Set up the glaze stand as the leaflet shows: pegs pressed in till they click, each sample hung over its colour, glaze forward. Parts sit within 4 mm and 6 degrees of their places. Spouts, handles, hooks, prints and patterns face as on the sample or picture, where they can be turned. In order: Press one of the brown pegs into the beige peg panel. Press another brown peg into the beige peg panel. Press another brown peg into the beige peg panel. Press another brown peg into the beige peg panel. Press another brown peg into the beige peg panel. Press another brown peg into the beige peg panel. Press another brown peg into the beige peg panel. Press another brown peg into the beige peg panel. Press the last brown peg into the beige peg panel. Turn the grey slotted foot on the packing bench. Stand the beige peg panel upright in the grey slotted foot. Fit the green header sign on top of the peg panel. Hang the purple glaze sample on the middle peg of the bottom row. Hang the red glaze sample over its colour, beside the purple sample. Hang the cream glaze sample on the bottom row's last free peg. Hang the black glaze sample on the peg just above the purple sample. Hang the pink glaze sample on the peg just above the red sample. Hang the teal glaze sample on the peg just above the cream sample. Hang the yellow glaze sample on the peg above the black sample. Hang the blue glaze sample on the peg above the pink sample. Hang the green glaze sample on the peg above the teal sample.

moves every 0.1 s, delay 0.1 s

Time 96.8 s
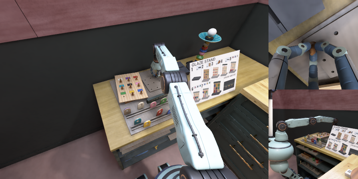C548 R543663435506600507435510425008t500486647i510506647m490506647e544594343

Rt500504498i493496496m506496496
Rt500504497
Ri494497496m506497496
hold
hold
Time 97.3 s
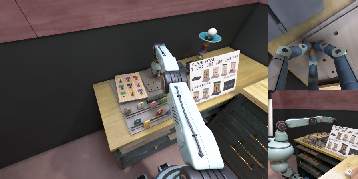C548 R543663435506600507435510425007t500487646i509505647m491505647e544594343

hold
R500498500
R500495499
R500491499
R500488500
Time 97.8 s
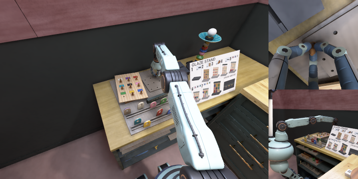C548 R543661434506600507435510425007t500487646i509505647m491505646e544592343

R500485500
R498482499
R487480493500499500500
R474483485499497500500
R464484474497496500500
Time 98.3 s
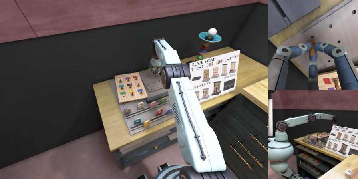C548 R539652432506600507436510424007t500487646i509505647m491505646e542584342

R460487465497496500500
R459487459497495501500
R460488456496495501500
R460489456496496502500
R459489458496496503500
